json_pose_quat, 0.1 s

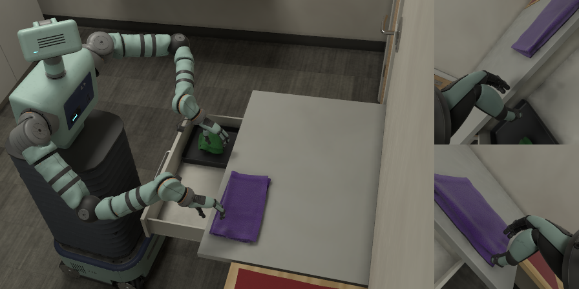R 668 -193 848, 17 4 -98, 97 19 18, 50, tips 13 8 105, 18 70 105, 3 71 106. L 557 146 820, 8 0 -100, -100 -4 -8, 49, tips 13 -9 105, 18 -70 105, 3 -71 105. Base. Camera 1181 -1142 2320, -30 62 -73, 94 34 -10
{"right": {"position": [0.668, -0.193, 0.848], "rotation": [0.055, 0.632, 0.770, 0.069], "gripper": 0.050, "thumb": [0.013, 0.008, 0.105], "index": [0.018, 0.070, 0.105], "middle": [0.003, 0.071, 0.106]}, "left": {"position": [0.557, 0.146, 0.820], "rotation": [0.030, -0.720, 0.693, -0.029], "gripper": 0.049, "thumb": [0.013, -0.009, 0.105], "index": [0.018, -0.070, 0.105], "middle": [0.003, -0.071, 0.105]}, "base": [0.000, 0.000, 0.000]}

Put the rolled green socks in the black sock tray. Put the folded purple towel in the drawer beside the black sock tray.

{"left": {"position": [0.587, 0.102, 0.829], "rotation": [0.041, -0.710, 0.702, -0.041], "gripper": 0.050, "thumb": [0.013, -0.008, 0.105], "index": [0.018, -0.071, 0.105]}}
